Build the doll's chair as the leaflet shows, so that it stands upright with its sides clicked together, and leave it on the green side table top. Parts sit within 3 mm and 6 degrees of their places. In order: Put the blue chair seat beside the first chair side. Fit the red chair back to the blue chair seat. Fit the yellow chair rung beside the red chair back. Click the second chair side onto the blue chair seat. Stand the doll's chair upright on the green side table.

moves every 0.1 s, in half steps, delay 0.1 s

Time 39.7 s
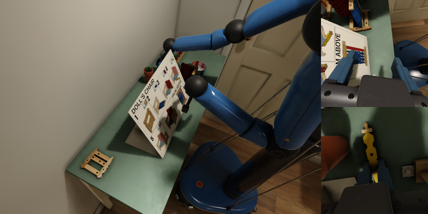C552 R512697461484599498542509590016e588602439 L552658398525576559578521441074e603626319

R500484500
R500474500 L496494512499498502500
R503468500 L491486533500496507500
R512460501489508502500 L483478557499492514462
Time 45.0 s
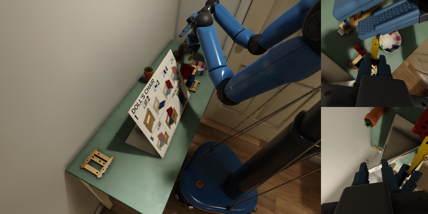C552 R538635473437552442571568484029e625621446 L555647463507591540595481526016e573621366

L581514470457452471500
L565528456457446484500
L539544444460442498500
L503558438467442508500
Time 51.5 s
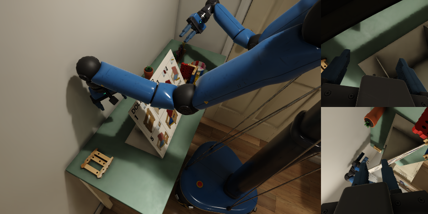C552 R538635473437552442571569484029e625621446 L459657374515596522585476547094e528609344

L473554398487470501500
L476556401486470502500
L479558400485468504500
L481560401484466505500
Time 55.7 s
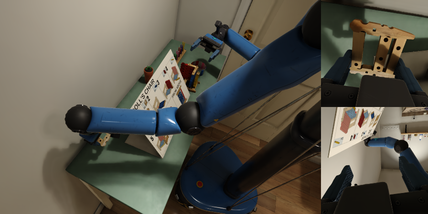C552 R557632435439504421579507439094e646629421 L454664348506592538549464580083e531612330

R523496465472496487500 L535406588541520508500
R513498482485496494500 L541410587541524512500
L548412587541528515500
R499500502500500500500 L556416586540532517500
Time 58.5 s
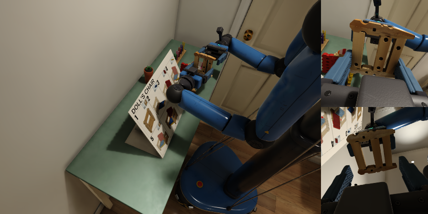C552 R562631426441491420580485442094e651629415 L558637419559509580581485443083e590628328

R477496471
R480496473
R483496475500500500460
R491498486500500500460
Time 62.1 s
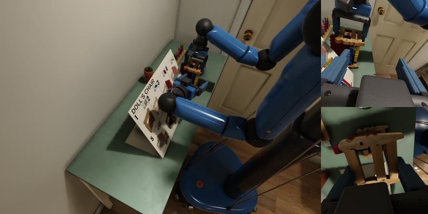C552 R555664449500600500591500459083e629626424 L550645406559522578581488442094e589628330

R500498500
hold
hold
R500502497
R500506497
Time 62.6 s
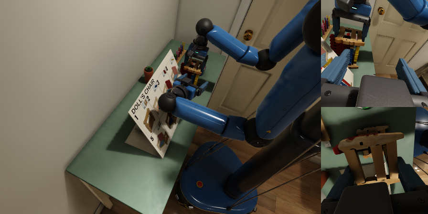C552 R555663449500600500591500458083e628626424 L550645406559522578581488442094e589628330

R500506500
R500506500
R500508500
R501510498
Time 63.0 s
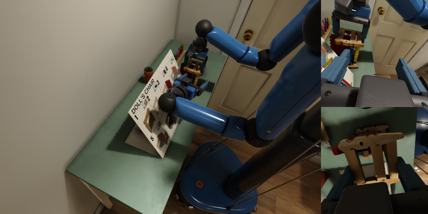C552 R555665448500600500591500458083e629626424 L550645406559522578581488442094e589628330

R501510498
R500510500
R500506500
hold
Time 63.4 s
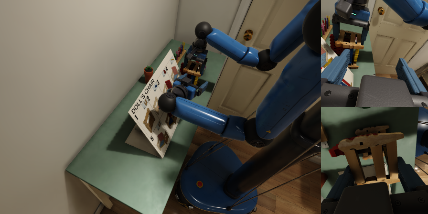C552 R555667448500600500591500458083e629626424 L550645406559522578581488442094e589628330

hold
R500508500499500502500
R500512500499498502500
R500514500
R500518500
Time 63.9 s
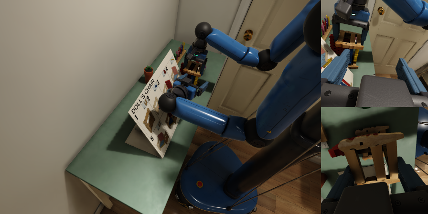C552 R555667448500600500591500459083e629626424 L550645405559522578581488442094e589628330

R500522500
R500526500
R500530500
R500534500
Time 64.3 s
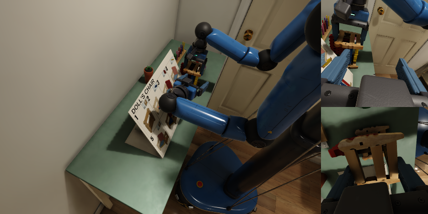C552 R555667448500600500591500459084e629626424 L551645405559522578581489442094e589628330

hold
hold
R502524501
R502516501
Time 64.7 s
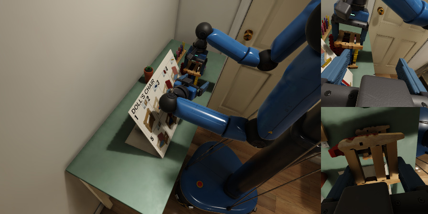C552 R555668448499600500591501459084e629626424 L551645405559522578581489442094e589628330

R502508501
R500500500
R500494500
R500490500
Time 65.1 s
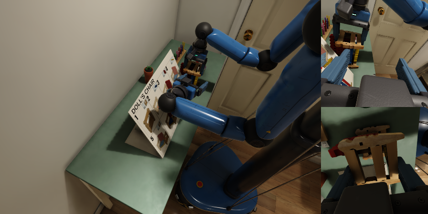C552 R555668448499600500591501459084e630627424 L550645406559522578581488442094e589629330

R500486500
R501488498
R501492498
hold
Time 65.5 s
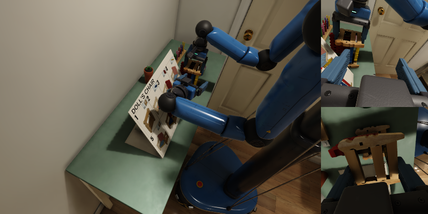C552 R555666448500600500591500459084e629626424 L550645406559522578581488442094e589629330

hold
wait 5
R502502501
R502506501
R500508500
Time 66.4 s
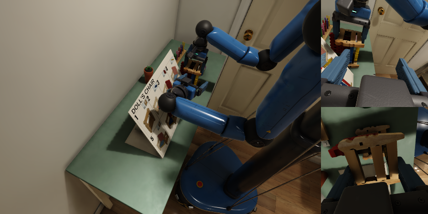C552 R555666448500600500591500459084e629626424 L550645406559522578581488442094e589628330

R500508500500502503511
hold
R503500500500500500500
hold
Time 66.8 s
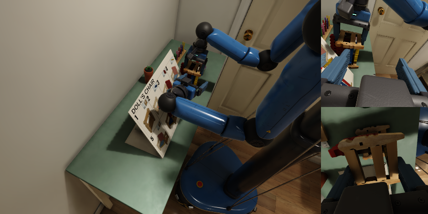C552 R555668449499600500591501458084e630627424 L550645406559522578581488442094e589628330

R500496500
R497474500
R492452504502498501500
R466448522504484508500
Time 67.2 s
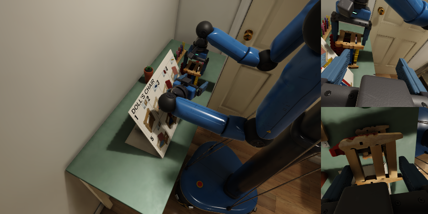C552 R555665449499600500591501459094e630626424 L550645406559522578581488442094e589628330

R438454541505468514500
R428472554501454506500
R431492556496444492500
R449506549490444483500
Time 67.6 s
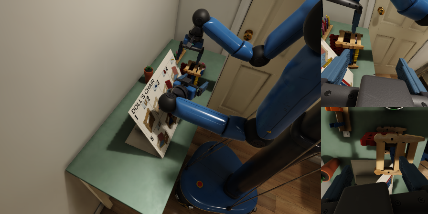C552 R544656456493600501598507480094e619623429 L550645406559522578581488442094e589628330

R467514538485448479460
R479516532483450480460
R486514529483452483460
R490514527481452486500
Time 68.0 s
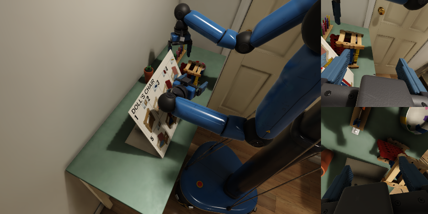C552 R535658466510599490597493522094e602613439 L550645406559522578581488442094e589628330

R492516521478450489460
R498522513477446491463
R504530505476444492500
R520534490474442491500
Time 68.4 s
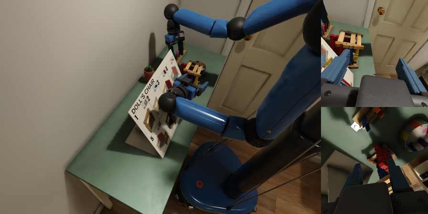C552 R534662471525595481580491559044e590601446 L550645406559522578581488442094e589628330

R534534478475442489500
R536528474481452489500
R530516480487466491500
R518508489495484494500
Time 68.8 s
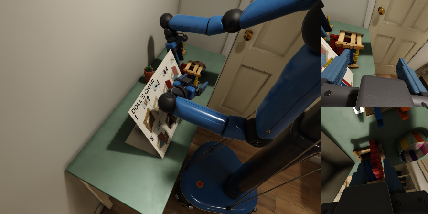C552 R539670467541588478549499587036e585595448 L550645406559522578581488442094e589628330

R507504498500496497500
hold
hold
R508518496
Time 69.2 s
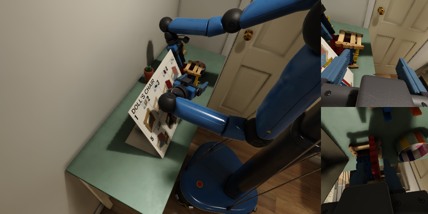C552 R542671466545587479542500591036e584595447 L550645406559522578581488442094e589628330

R516536492500498500500
R521540488
R520538490
R519538491
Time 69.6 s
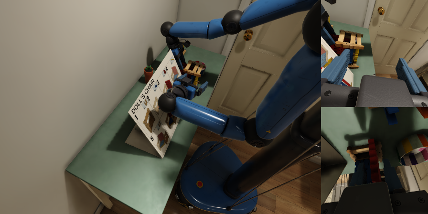C552 R545677464546586479541500591036e586597446 L550645406559522578581488442094e589628330

R518534493
R511520495
hold
hold
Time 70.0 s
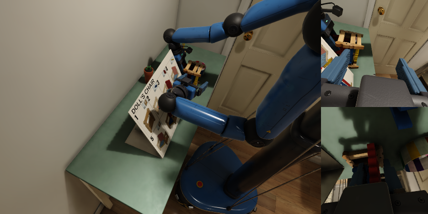C552 R548684463546586479541500591036e587599445 L550645406559522578581488442094e589628330

R500498500499500502464
hold
hold
R501500498
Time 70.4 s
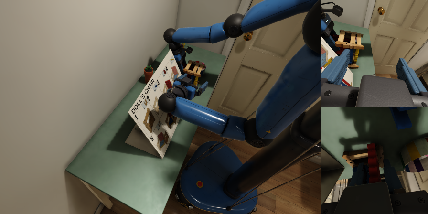C552 R548684463545587479541501591032e588599445 L550645406559522578581488442094e589628330

hold
hold
R500498500
R500484500502500504500
R499468502504502508500
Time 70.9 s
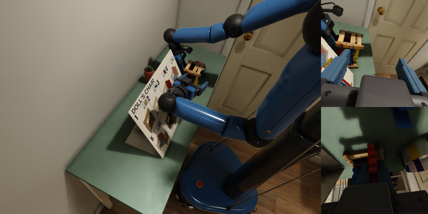C552 R548684463545587479541501591017e588599445 L550645406559522578581488442094e589628330

R503464502507502515500
R504464505509500522500
R504466505513500527500 L503500500
R502466507515500533500
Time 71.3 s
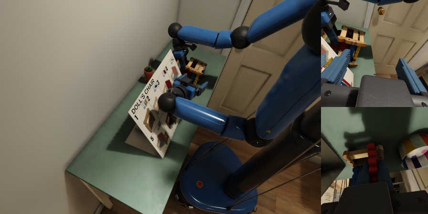C552 R548677463534593484542500591017e600611440 L550645406559522578581488442094e589629330

R504466508516500536500
R507466508517500537500
R508470506519500539500
R511474505516500539500
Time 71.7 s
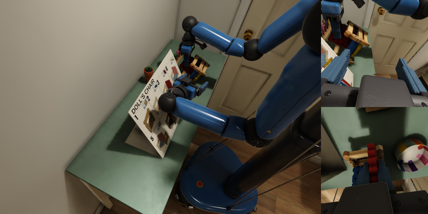C552 R549670465507600496542500591017e617621433 L550645406559522578581488442094e589628330

R511478505516500539500
R511482505519500539500
R514486505519500539500
R516492502517500537500
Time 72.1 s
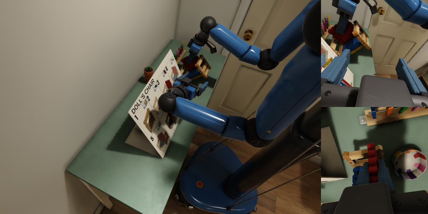C552 R552665466477597510542500591017e635627425 L550645406559522578581488442094e589628330

R516496502517500537500
R518500503518500540500
R519502501518500540500
R520508500517500537500
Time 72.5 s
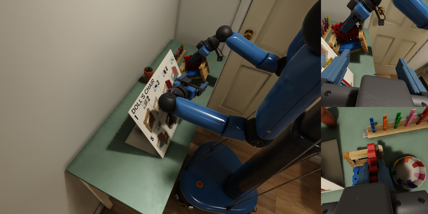C552 R555664467449583523542500591017e654629415 L550645406559522578581488442094e589628330

R520512500517500537500
R520516500517500537500
R518520499514500532500
R513522499509500522500
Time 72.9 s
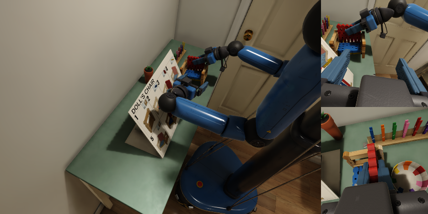C552 R559667467428560533542500591017e669625405 L550645406559522578581488442094e589628330

R509520502506500512500
R504520501
R502518501
R500508500
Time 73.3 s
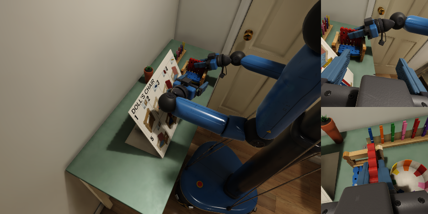C552 R562672467421550536542500591017e672624402 L550645406559522578581488442094e589628330

hold
hold
R501502498500500500523
hold
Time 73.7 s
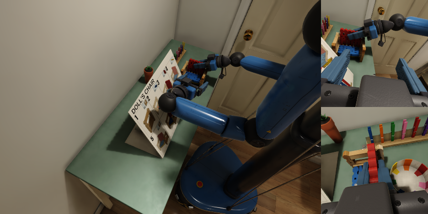C552 R561672467421550536542500591017e672624402 L550645406559522578581488442094e589628330

hold
hold
hold
hold
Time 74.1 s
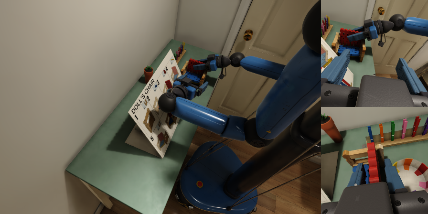C552 R562673467421550536542500591040e672624402 L550645406559522578581488442094e589628330

R504496498
R518486493
R529476487
R535472483
R535468483
